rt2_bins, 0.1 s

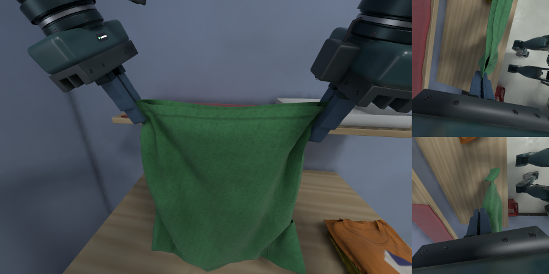R 361 -118 1203, 31 14 -94, -95 0 -31, 3. L 358 158 1220, 30 -28 -91, -95 2 -31, 3. Base. Head 8 24. Camera 121 13 1292, 90 13 -41, 14 -99 0

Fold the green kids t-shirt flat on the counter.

0 125 128 128 128 128 128 251 126 128 128 128 128 128 255 128 128 128 128 128
